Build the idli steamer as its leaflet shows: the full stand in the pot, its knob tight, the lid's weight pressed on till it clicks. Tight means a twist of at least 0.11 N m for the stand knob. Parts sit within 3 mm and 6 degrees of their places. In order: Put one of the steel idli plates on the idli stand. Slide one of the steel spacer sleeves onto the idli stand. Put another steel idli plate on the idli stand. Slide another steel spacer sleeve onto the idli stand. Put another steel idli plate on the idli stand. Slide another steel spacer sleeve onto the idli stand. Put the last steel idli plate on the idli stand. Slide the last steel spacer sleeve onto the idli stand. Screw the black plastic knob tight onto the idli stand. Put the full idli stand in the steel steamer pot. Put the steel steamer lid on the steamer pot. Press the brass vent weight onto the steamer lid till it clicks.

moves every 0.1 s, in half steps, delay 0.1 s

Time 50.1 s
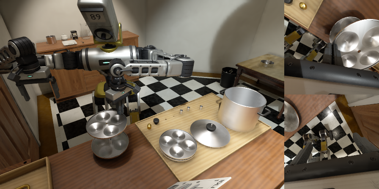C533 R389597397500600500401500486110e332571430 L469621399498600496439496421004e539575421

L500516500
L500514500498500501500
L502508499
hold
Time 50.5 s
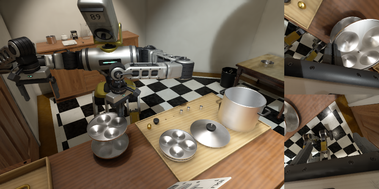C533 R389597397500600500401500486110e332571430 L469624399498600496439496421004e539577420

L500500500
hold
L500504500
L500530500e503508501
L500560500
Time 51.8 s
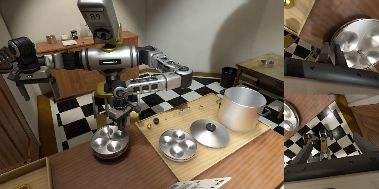C533 R389597397500600500401500486110e332571430 L469644399497600496439496421018e540586420

hold
L512464507500500500514
L527432515
L556438530e555464535
L581468542502500499500
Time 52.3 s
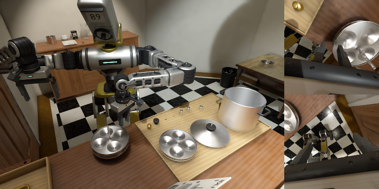C533 R389597397500600500401500486110e332571430 L473635401497600496439495421032e542583422

L595492549
L599506551
L598514553503500498500
L598518553
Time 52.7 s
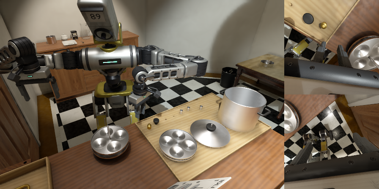C533 R389597397500600500401500486110e332571430 L493634411498600496439496421032e560581436

L597520551
L597518551502500499500
L597518551503500498500
L597518551
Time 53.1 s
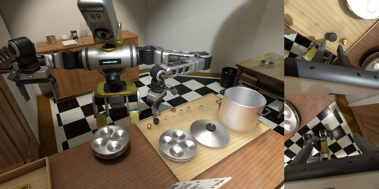C533 R389597397500600500401500486110e332571430 L514638422498600498439497421032e574584460

L598518553
L599518551
L598518550503500498500
L594518548e486498608
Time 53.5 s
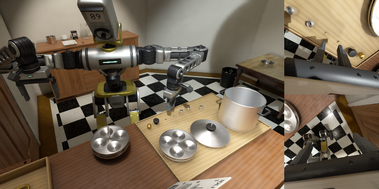C533 R389597397500600500401500486110e332571430 L535642434499600499439498421032e578584489

L578516541e482502589
L560512532e485502563
L533504517
L512502504501500497500
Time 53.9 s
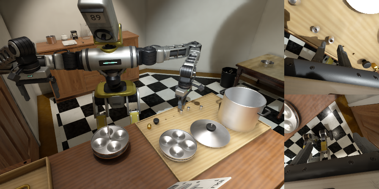C533 R389597397500600500401500486110e332572430 L550645442499600500439499420032e575584509

hold
L498500501
L498502501
L496518498
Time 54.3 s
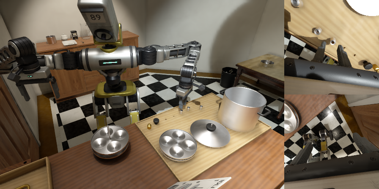C533 R389597397500600500401500486110e332572430 L551645442500600500439500421032e574584510

L496534493
L497538495
L499534498
L500526500
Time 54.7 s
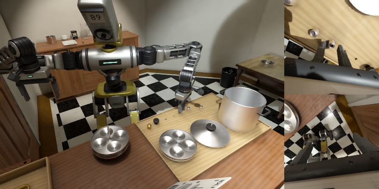C533 R389597397500600500401500486110e332572430 L550652441500600500439501421032e575584507

L500518500
hold
L500502500
L500502500500500500468
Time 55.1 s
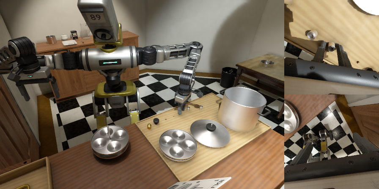C533 R389597397500600500401500486110e332572430 L550655441500600500439500421032e575584506

hold
L500500500
hold
L500496500
L500486500
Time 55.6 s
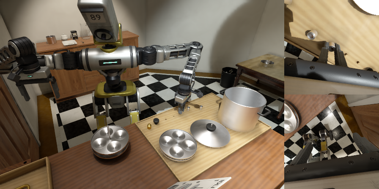C533 R389597397500600500401500486110e332572430 L550655441500600500439500421017e575584506

L496474498
L476462485
L453456469
L432458456
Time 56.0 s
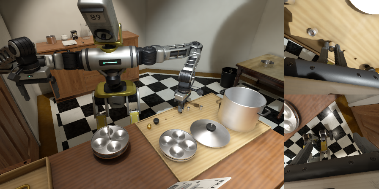C533 R389597397500600500401500486110e332572430 L548650440500600500439500421017e576584505

L422462449
L416462446e508500382
Re498498501 L416464446e496490380
L416466446e485486380
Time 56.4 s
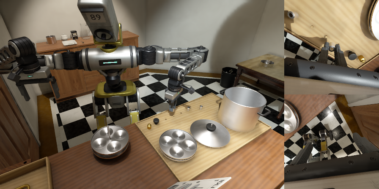C533 R389597397500600500401500486110e332571430 L532641429501600500439501421017e578585484

L416466446
L416464446
L414464444
L414466444
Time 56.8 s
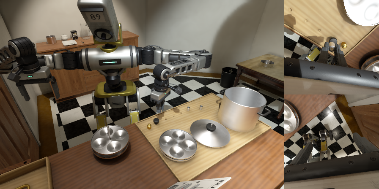C533 R389598397500600500401500486110e332572430 L516634419501600500439501421017e573582458

L416466446
L416466446e434474416
L416466446e430472424
L416466446e422474430
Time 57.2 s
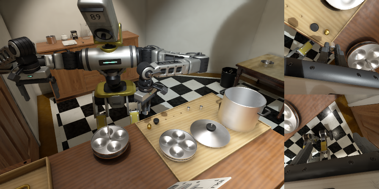C533 R389597397500600500401500486110e332572430 L496626406501600501439501421017e560578437

L416466446
L414466444
L414468444
L414472444
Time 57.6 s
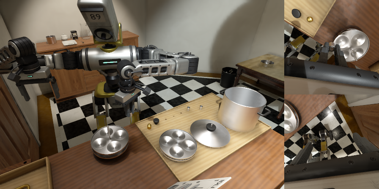C533 R389597397500600500401500486110e332571430 L477619394501600501439501421017e542572423

L418480446
L435498457
L456514470
L480514485
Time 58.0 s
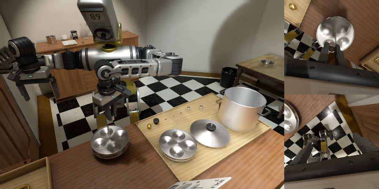C533 R389597397500600500401500486110e332571430 L462614384501600501439501421017e524570415

L494506494
hold
hold
L495508503
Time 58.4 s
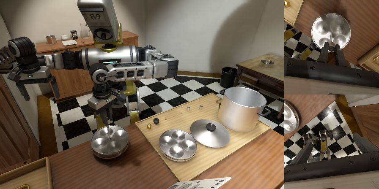C533 R389597397500600500401500486110e332571430 L458617381500600500439500421017e521571414

L490514507
L490518507e497502499
L495520503
L498520501
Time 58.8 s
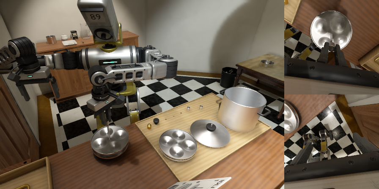C533 R389598397500600500401500486110e332572430 L456620382500600500439500421017e520572414

L500520500
L502512499
L500506500
hold
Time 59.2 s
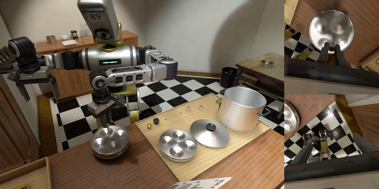C533 R389597397500600500401500486110e332572430 L456623382500600500439500421017e520574414

L500500500
L500506500
L500532500
L500560500
L500582500
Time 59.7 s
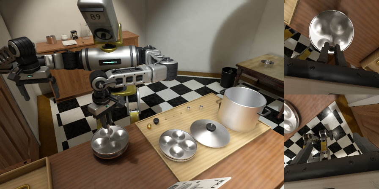C533 R389597397500600500401500486110e332572430 L456625382500600500439500421018e521575414

L501580497
L500556500
L500536500498500501515
L500518500e503504501
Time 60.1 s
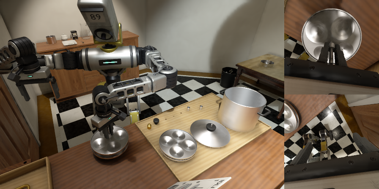C533 R389597397500600500401500486110e332572430 L456640382500600500439501421017e521583413

Le500496500
hold
hold
hold
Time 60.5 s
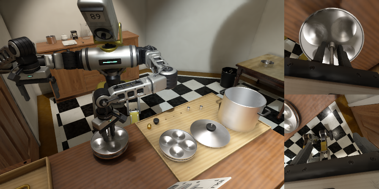C533 R389598397500600500401500486110e332571430 L456643382500600500439500421032e521584413

L530484484
L563470472
L588470477
L598482495500500500486
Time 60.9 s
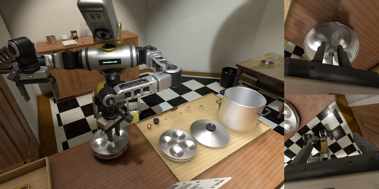C533 R389597397500600500401500486110e332571430 L465639378500600500439500421032e526582414

L602494509e583490538
L604500515
L603504520
L600506524
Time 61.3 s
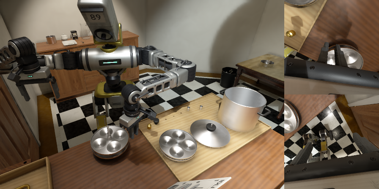C533 R389598397500600500401500486110e332572430 L484637380500600500439499421018e543581422

L600510527
L600510527
L602510526502502499500
L602510526e556502569
